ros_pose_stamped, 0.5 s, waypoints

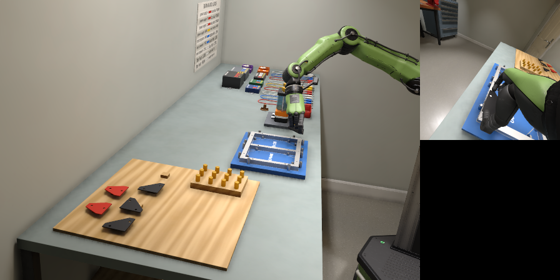R 529 -456 71, -8 21 -97, 92 39 1, 33, tips 16 14 110, 15 79 111, 6 45 65, -10 43 57. Base. Camera 1959 102 592, -78 -52 -36, -58 81 7
pose: {position: {x: 0.5285, y: -0.4560, z: 0.0715}, orientation: {x: -0.549, y: -0.828, z: -0.067, w: 0.095}}
gripper: {position: 0.0326}
thumb: {thumb_x: 0.0161, thumb_y: 0.0144, thumb_z: 0.1100}
index: {index_x: 0.0152, index_y: 0.0794, index_z: 0.1108}
middle: {middle_x: 0.0062, middle_y: 0.0447, middle_z: 0.0648}
ring: {ring_x: -0.0099, ring_y: 0.0426, ring_z: 0.0574}
base: {forward: 0.0000, left: 0.0000, turn_left: 0.000}

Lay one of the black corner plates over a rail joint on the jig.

pose: {position: {x: 0.5188, y: -0.4600, z: 0.0542}, orientation: {x: -0.545, y: -0.830, z: -0.070, w: 0.096}}
gripper: {position: 0.0172}
thumb: {thumb_x: 0.0163, thumb_y: 0.0183, thumb_z: 0.1095}
index: {index_x: 0.0154, index_y: 0.0759, index_z: 0.1098}
ring: {ring_x: -0.0099, ring_y: 0.0427, ring_z: 0.0574}
base: {forward: 0.0004, left: 0.0000, turn_left: 0.001}
